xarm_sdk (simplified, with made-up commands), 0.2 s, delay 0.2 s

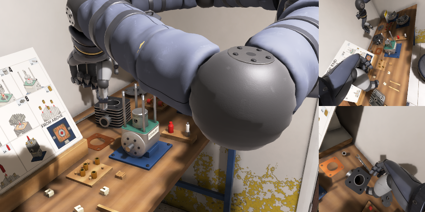R 638 -208 985, -26 0 -97, 97 -1 -26, 43, tips 15 18 124, 21 76 125, 4 76 125, -12 78 122, -28 80 109. L 459 243 1095, 0 0 -100, -52 85 0, 25, tips 15 -19 125, 15 -74 126, 6 -43 74, -10 -40 66, -22 -39 60. Base. Camera 175 841 1380, 24 -88 -42, -97 -25 -1
right.set_servo_cartesian([637.8, -208.4, 984.6, -165.2, 0.0, 89.7])
right.set_gripper_position(380)
right.move_thumb(15.3, 18.4, 124.1)
right.move_index(21.1, 76.0, 125.0)
right.move_middle(4.0, 76.4, 124.9)
right.move_ring(-12.4, 78.3, 121.8)
right.move_little(-27.8, 80.2, 109.2)
left.set_servo_cartesian([458.6, 243.5, 1095.4, -179.9, 0.1, -148.6])
left.set_gripper_position(221)
left.move_thumb(14.8, -18.9, 124.7)
left.move_index(15.1, -74.4, 125.7)
left.move_middle(6.4, -43.4, 74.3)
left.move_ring(-9.8, -40.3, 66.1)
left.move_little(-21.5, -38.8, 59.6)
base.move(0.0, 0.0, 0.0)

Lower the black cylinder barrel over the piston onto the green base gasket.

right.set_servo_cartesian([664.8, -205.8, 931.2, -162.1, 0.1, 85.1])
right.set_gripper_position(412)
right.move_thumb(15.3, 16.1, 124.4)
right.move_index(21.1, 77.8, 125.2)
right.move_middle(4.0, 77.8, 125.2)
right.move_ring(-12.4, 78.1, 121.7)
right.move_little(-27.7, 80.0, 109.2)
left.set_servo_cartesian([459.6, 243.3, 1095.3, -179.7, -0.1, -149.0])
left.set_gripper_position(220)
left.move_thumb(14.7, -18.3, 124.8)
left.move_middle(6.4, -43.4, 74.4)
left.move_ring(-9.8, -40.4, 66.2)
left.move_little(-21.3, -38.8, 59.6)
base.move(0.1, 0.0, 0.0)
